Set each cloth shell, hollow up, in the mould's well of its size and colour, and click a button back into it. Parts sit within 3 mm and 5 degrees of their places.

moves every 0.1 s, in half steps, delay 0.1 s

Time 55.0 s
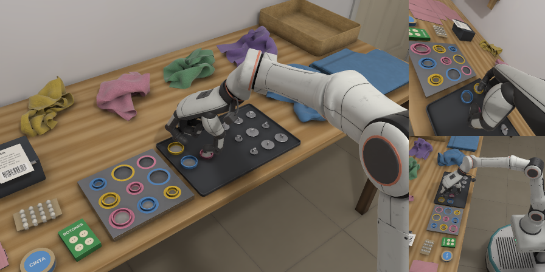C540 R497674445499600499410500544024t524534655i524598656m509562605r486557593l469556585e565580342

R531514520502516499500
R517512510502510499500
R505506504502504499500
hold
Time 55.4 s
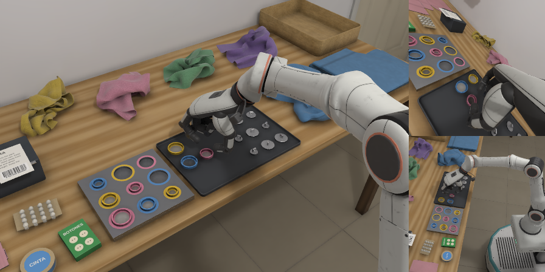C540 R501677448500600499414500552024t524534655i524598656m509562605r486557593l469556585e566580343

R500498497
hold
hold
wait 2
R499498498
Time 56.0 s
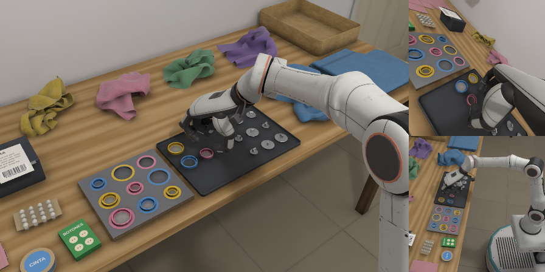C540 R501677448500600500414500552024t524534655i524598656m509562605r486557593l469556585e566580343

hold
hold
hold
R502512499
R500524500
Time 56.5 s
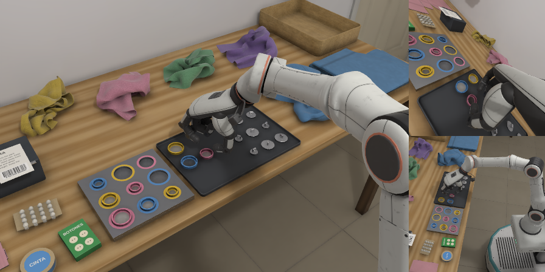C540 R501677448500600500414500552024t524534655i524598656m509562605r486557593l469556585e566580343

R500532500
R500532497
R502526499
R500516500
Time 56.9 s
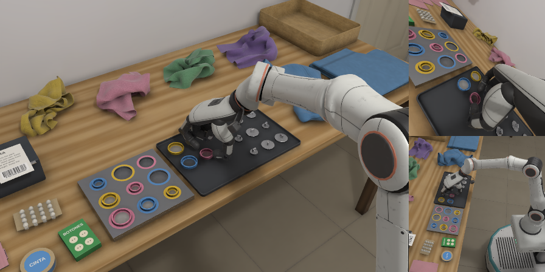C540 R501684448500600500414500551024t524534655i524598656m509562605r486557593l469556585e565581345

R502506499
hold
Ri500501501
hold
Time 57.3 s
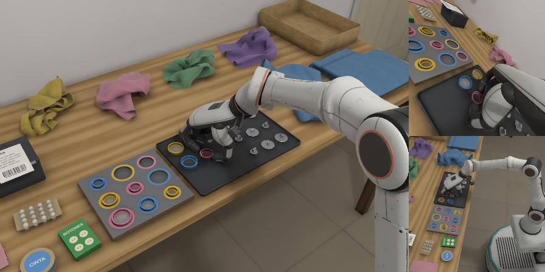C540 R501685448500600500414500552024t524534655i524598656m509562605r486557593l469556585e565581345

Rt500504500i500498501
Rt500506500i500496500
Ri500495500
Ri500495500
Rt500498500i500499500
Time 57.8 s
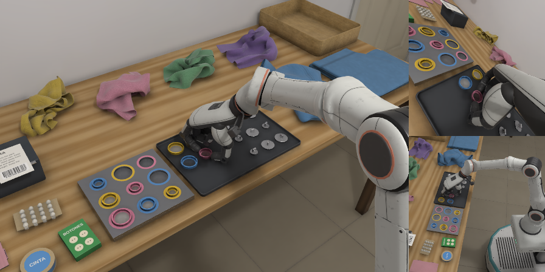C540 R501685448500600500414500552018t524539655i524594656m509562605r486557593l469556585e565581345

Rt500500499i500498499m500500498r500501498l501500498
Rt500503499i500497499m500499495r500500496l501501496
R500492497t500503499r500500496
R500478497t500504499i500496500m500500495r500500496l501501496
R500460500m500500495r500500496l501501497
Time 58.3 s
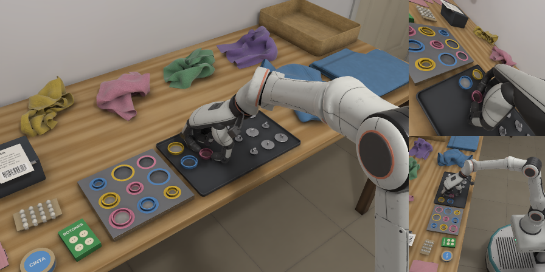C540 R501684448500600500414500552017t524539654i524594656m509561600r486557589l470557581e565581345

R496448498t501504499m500500496r500501496l501501497
R469448490t501505499i501496499m500500496r500501496l500501497
R437460481m500500496r500501496l500500497
R411474475m500500496r499501496l500501497
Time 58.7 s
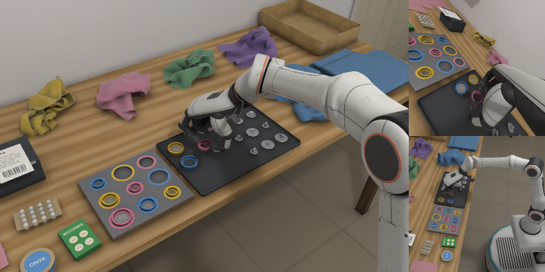C540 R496675447500600500414500552017t524539654i524593657m509562595r486558584l470558576e564580342

R400488471m500501496r499501497l500501497
R396496471500500500500
R401502472i500495498m500502498r500502498l500500498
R417506476
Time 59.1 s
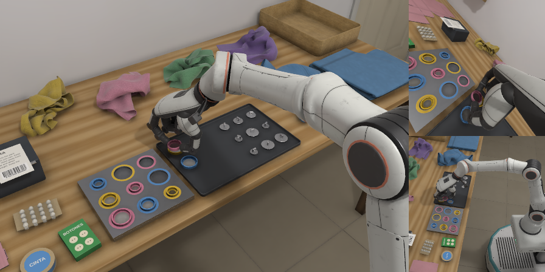C540 R475672441501600499414501552017t524540654i525593657m509563590r486559581l469559573e557582343

R434510481
R459510487
R477510492
R492504496
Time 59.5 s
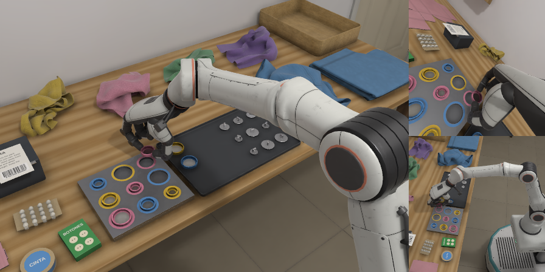C540 R462675438501600500414501552018t524540654i524593656m509564589r486560579l469559572e552584344

R499500498
hold
hold
hold
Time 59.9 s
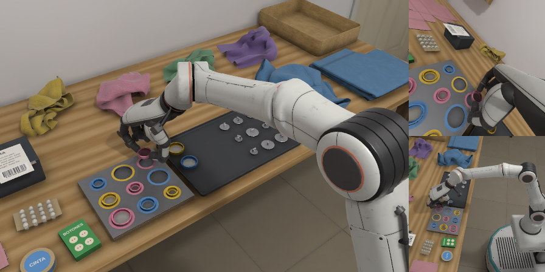C540 R461675437500600500414500551018t524540654i524593656m509564589r486560579l469559572e552584344

hold
R503498500
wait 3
R502508499
R503518498
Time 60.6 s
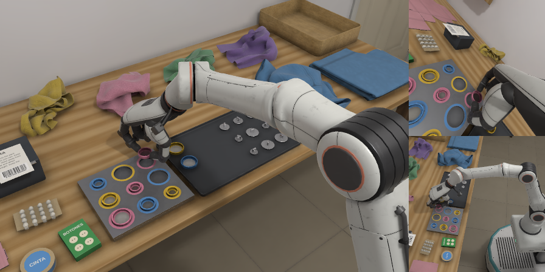C540 R462675438500600500414500551018t524540654i524593656m509564589r486560579l469559572e552584345

R502524496
R500520497
R502516499
R502510499
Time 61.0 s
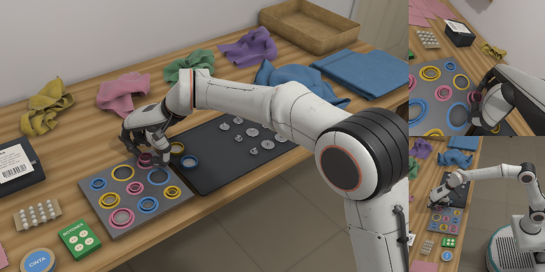C540 R462680437500600500414500552018t524540654i524593656m509564589r486560579l469559572e552585345

hold
hold
hold
R502500499t500502499i500498499
Rt500499500i500499500
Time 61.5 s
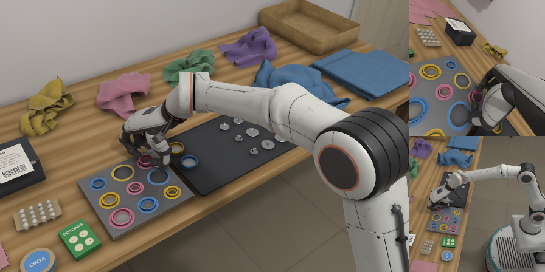C540 R462681437500600500414500552018t524539654i524593656m509564589r486560579l469559572e552585345

Ri500501500
R502496499t500499500i500502500
R502488499t500498500i500503500
R501480502t500497500i500503500
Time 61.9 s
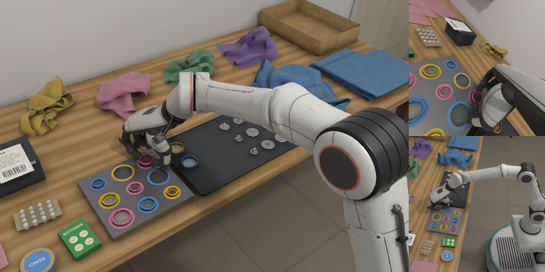C540 R462681437500600500414500551021t524537655i524596656m509564589r486560579l469559572e552584345

R504470502500498500500t499494501i499506501m500499506r500500504l501498504
R512464506500492500500m500499508r500498505l500498505
R528468522500488500500m500500508r500496506l501498508
R545478539500486500500m500500508r500498508l501499506
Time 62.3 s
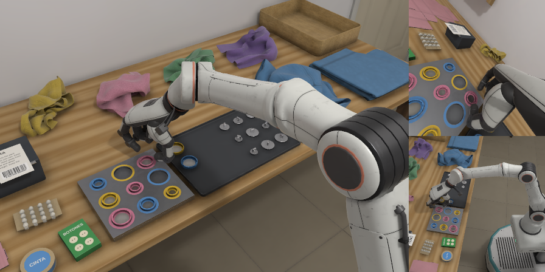C540 R464674440500600500412500547029t523532656i523601657m509563597r486558585l469557578e553584346

R557492548500484500500m500499507l500500504
R559498549498484501500m500499506r500501505l500500502
R552504542498484501500r500500503l500500502
R540510533500484500500
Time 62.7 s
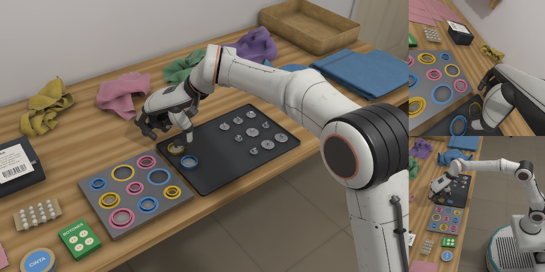C540 R476674450500600500407500536029t523531656i523601657m509562605r486557592l469556582e556587353

R524512520500488500500r500500501l501500502
R513510511500492500500l501499501
R505504504l501499501
hold
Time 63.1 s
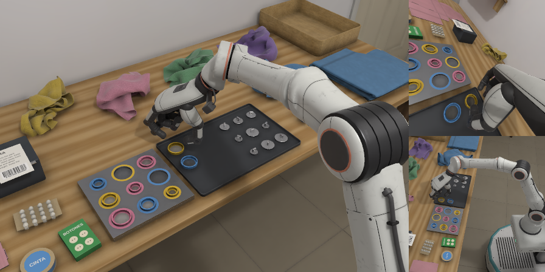C540 R480676453500600500404500529029t523531656i523601657m509562605r486557593l470556584e556589357

hold
R502512499
R500526497
R500534497
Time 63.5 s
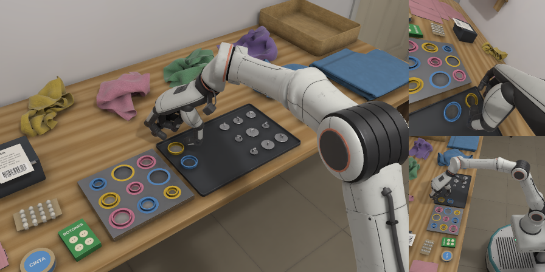C540 R480679453500600500404500530029t523531656i523601657m509562605r486557593l470555584e556590357

R502530499
R502524499
R502516499
R502508499
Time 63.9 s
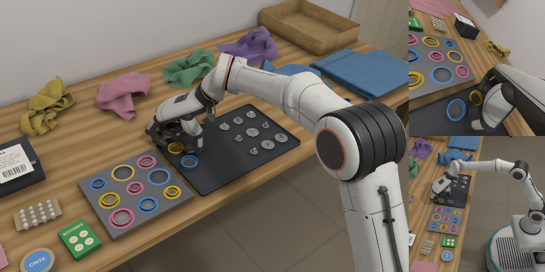C540 R480685453500600500404500530029t523531656i523601657m509562605r486557593l470555584e555591358

hold
hold
Rt501505499i501496500
hold
Ri500496499
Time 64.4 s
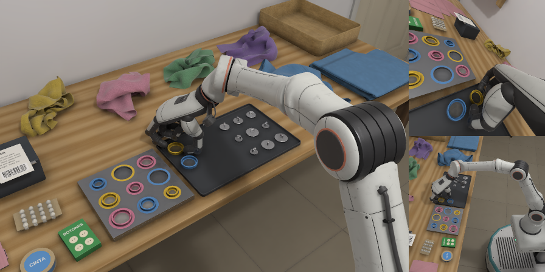C540 R480685453500600500404500530024t524535655i524599657m509562605r486557593l470555584e555591358

Rt500501500i500499500
Rt500503499i500497499m500500499r500500499l500500499
Rt500505499i501496499m500499495r500500496l501500496
R500494497
R500486497m500500495r500500496l501501496
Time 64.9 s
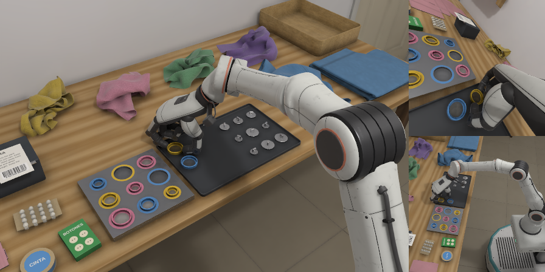C540 R480685453500600500404500530022t524536655i524598656m509561602r486557591l470555582e555591358

R502468499i500496499m500500495r500500496l501501496
R502452499r499500496
R487446485m500500496r499501496l500501497
R461454466m500500496r500501496l500501497
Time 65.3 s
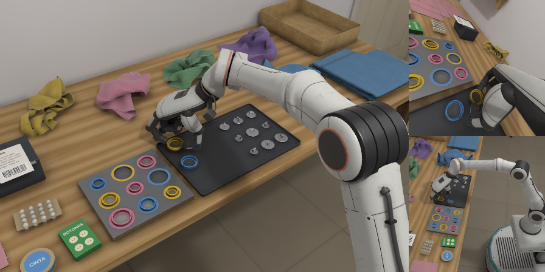C540 R480678453500600500405500530022t524536655i524598656m509561596r486557586l470557577e556589356

R436468448
R423482437m500501496r500501497l500501497
R417492432
R417500432500500500500m500502498r499502498l500501498
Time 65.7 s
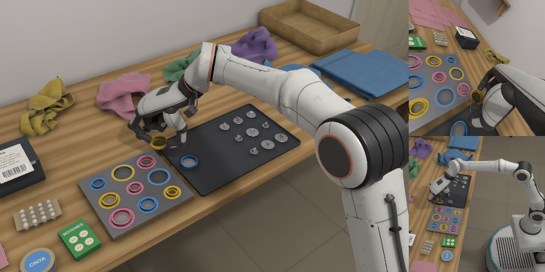C540 R465672441500600500405500530022t524536655i524598656m509562591r486558582l470558574e552587350

R424506439
R440506450
R457508464m500501499r500502499l500501500
R475510479
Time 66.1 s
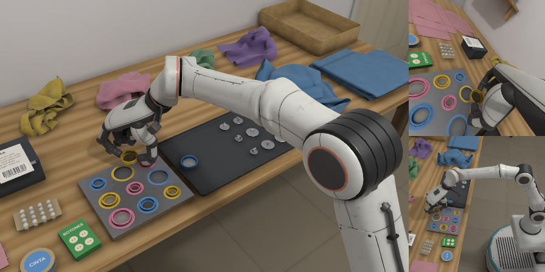C540 R450674429501600500405500530023t524536655i524598656m509564590r486559580l469559572e547586346

R489508488
hold
R502498499
hold
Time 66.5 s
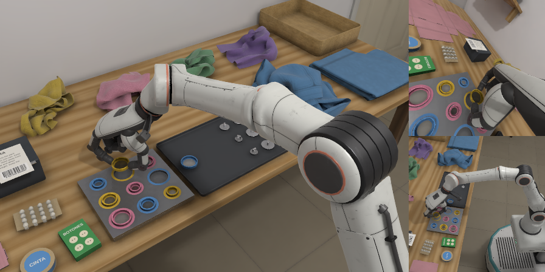C540 R448675427500600500404500530023t524536655i524598656m509564589r486561580l469560572e547587346

hold
R503508500
R504518502
R504524502
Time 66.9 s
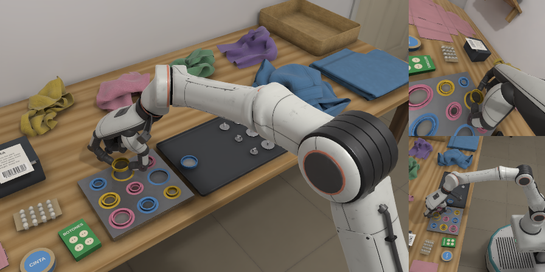C540 R448677427500600500404500530023t524536655i524598656m509564589r486561580l469560572e547587346

R503520500
R502516499
R502510499
R502504499
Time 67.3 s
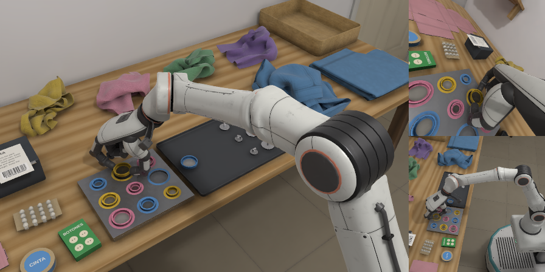C540 R448681427500600500404500530023t524536655i524598656m509564589r486561580l469560572e546587347

hold
hold
R502500499t500502499i500498499
Rt500501500i500499500
R502498499t500499500i500501500
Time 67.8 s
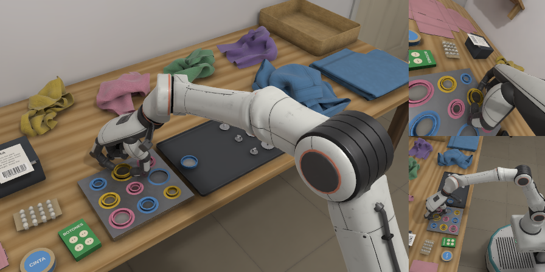C540 R448682427500600500404500530024t523536655i524598656m509564589r486561580l469560572e546587347

R502494499t500498500i500502500
R500486500t500497500i500502500
R503476500i499503501
R511466502500502500500t500498501i500502501m500499503r500499502l500499502
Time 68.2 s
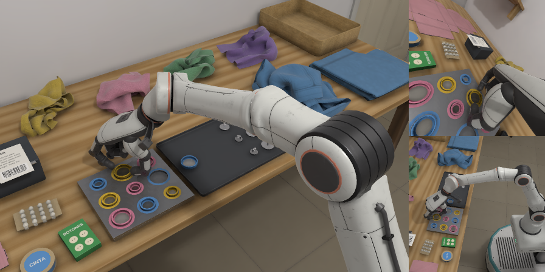C540 R448679428500600500404500530028t523533655i523601656m509564589r486561580l469560572e546587347

R526462506500506500500m500498509l501497504
R552466514500508500500m500497511r500497508l501497508
R576478520500508500500t500499500m500499510r500498506l500499505
R592488525500510500500m500500507l500500502
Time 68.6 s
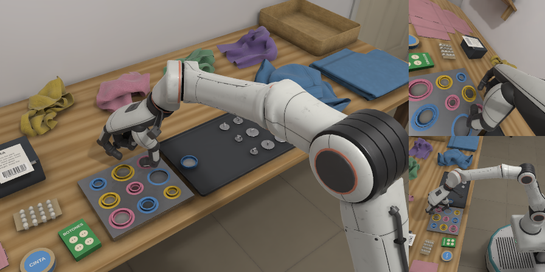C540 R458673431499600500406499535028t523532656i524602657m509561601r486558587l469557579e552584344

R600496527499510498500r500500503l501500502
R601502528499510498500i499500500
R599506528499510498500r500500503l501500502
R582510522499510498500m500500501r500500503l500500502
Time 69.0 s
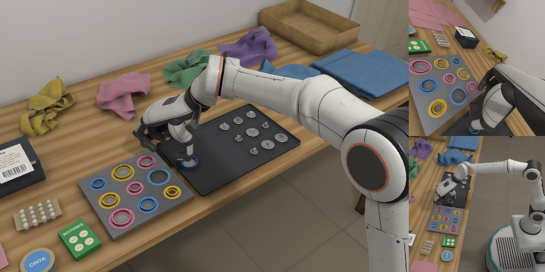C540 R479673437499600500409499542029t523531656i523602657m509562605r486558590l470557581e561580341

R563514516500510497500r500500503l500500502
R540514511500508497500
R522512506r500499502l501499501
R510508500l501499501
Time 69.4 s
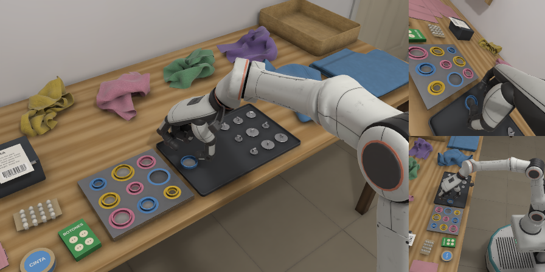C540 R489676440500600500412500547029t523531656i523602657m509562605r486557593l469556584e563580340

R503502498502502499500
hold
R500496500500500500500
hold
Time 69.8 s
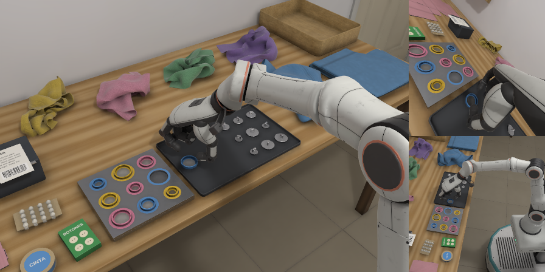C540 R489676440500600500412500548029t523531656i523602657m509562605r486557594l470555584e563579340

R502498499
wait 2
R500512500
R500524500
R500534497
